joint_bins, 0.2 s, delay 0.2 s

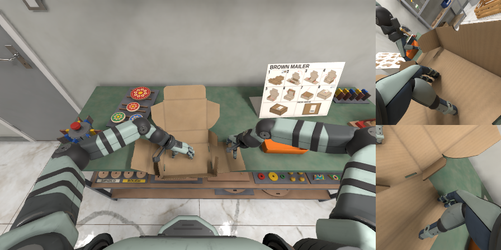R joints 96 48 59 108 46 22 -45, 474 -216 824, -20 -2 -98, 97 15 -21, 81, tips 12 -5 105, 17 85 106, 2 94 103, -10 85 102. L joints 65 32 100 92 55 -2 -129, 440 27 814, 0 -3 -100, 0 100 -3, 78, tips 11 6 104, 18 -84 105, 7 -86 106, -11 -85 102. Torso joints 744. Base. Head 0 52. Camera 126 0 1471, 61 0 -79, 0 -100 0

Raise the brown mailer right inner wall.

134 129 131 129 135 122 131 234 128 128 128 128 128 128 128 127 128 128 128 128 128 128 128 128 128 128 128 201 129 128 128 128 128 128 128 129 128 128 128 128 127 128 128 128 128 128
